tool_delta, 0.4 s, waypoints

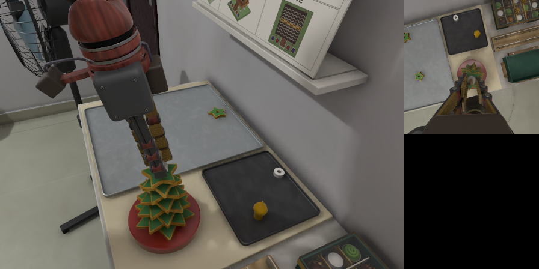R -58 311 293, 18 98 5, 22 0 -97, 20. Camera 497, 3 65 76, 100 -4 0

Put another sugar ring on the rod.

R499501505500500500512
